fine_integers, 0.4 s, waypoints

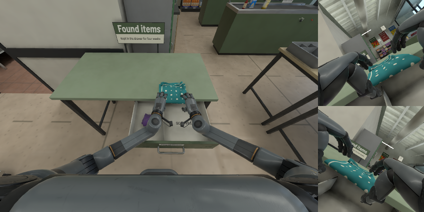R 572 -167 871, 70 18 -69, 70 4 71, 72, tips 17 2 123, 28 91 124, 6 91 124, -17 91 121. L 576 -36 875, 69 -21 -69, -70 6 -72, 73, tips 17 -2 123, 28 -91 124, 6 -91 125, -17 -92 121. Base. Head 0 54. Camera 123 0 1453, 58 0 -81, 0 -100 0
57204,-16698,87052,16990,19049,9047,7247,1689,198,12319,2759,9076,12443,560,9114,12428,-1655,9108,12075,57637,-3639,87476,-16645,19381,-9214,7280,1712,-194,12331,2765,-9131,12419,560,-9119,12485,-1660,-9165,12123,0,0,0,11,9479

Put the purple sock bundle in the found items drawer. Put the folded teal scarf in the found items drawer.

60206,-16705,84987,16996,19025,9035,7267,1700,250,12313,2749,9059,12439,560,9108,12429,-1650,9090,12072,60627,-3634,85483,-16651,19387,-9207,7313,1699,-174,12334,2721,-9127,12427,560,-9123,12428,-1704,-9176,12124,1,-1,0,27,9482
